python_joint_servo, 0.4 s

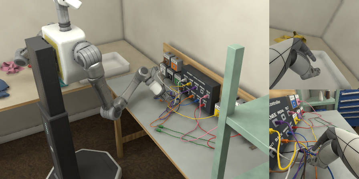R joints 9 4 -22 101 -47 -103 133, 560 -297 874, 61 -20 -77, -32 -95 0, 12, tips 15 30 134, 16 71 136, 7 46 80, -11 43 71. L joints -39 46 -13 140 -37 -57 151, 381 422 981, 83 -22 -51, -26 -97 0, 13, tips 15 -30 134, 16 -71 135, 7 -47 80, -11 -43 71. Torso joints 790. Base. Camera -466 -1555 1916, 45 73 -52, 84 -54 -4
right.servo_j([0.157, 0.063, -0.384, 1.755, -0.821, -1.805, 2.326])
right.gripper.move(0.012)
right.move_thumb(0.015, 0.030, 0.134)
right.move_index(0.016, 0.071, 0.136)
right.move_middle(0.007, 0.046, 0.080)
right.move_ring(-0.011, 0.043, 0.071)
left.servo_j([-0.689, 0.809, -0.231, 2.446, -0.650, -0.999, 2.630])
left.gripper.move(0.013)
left.move_thumb(0.015, -0.030, 0.134)
left.move_index(0.016, -0.071, 0.135)
left.move_middle(0.007, -0.047, 0.080)
left.move_ring(-0.011, -0.043, 0.071)
torso.move(0.790)
base.move(0.000, 0.000, 0.000)

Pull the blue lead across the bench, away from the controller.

right.servo_j([0.159, 0.062, -0.384, 1.752, -0.822, -1.805, 2.326])
right.gripper.move(0.006)
right.move_thumb(0.016, 0.035, 0.134)
right.move_index(0.017, 0.064, 0.136)
right.move_middle(0.007, 0.047, 0.080)
left.move_thumb(0.016, -0.030, 0.134)
left.move_index(0.017, -0.071, 0.135)
left.move_middle(0.006, -0.047, 0.080)
